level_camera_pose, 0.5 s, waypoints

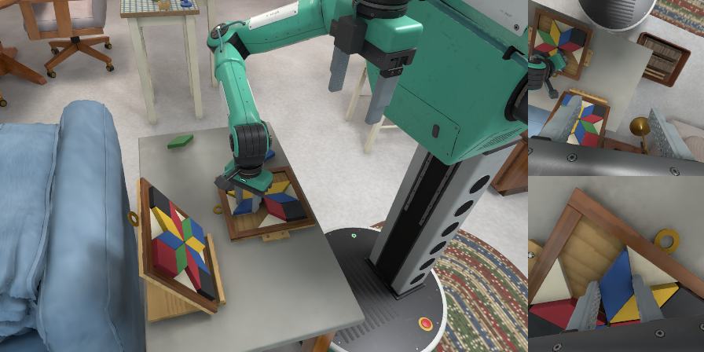R -11 692 619, -1 100 0, -87 -1 49, 38. L 142 260 440, -1 100 1, 44 1 -90, 79. Camera 724, 3 69 72, 100 -5 0
R497673405499600500413499549038 L535565360499600501544501410079

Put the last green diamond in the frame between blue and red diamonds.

R497670405499600500413499549045
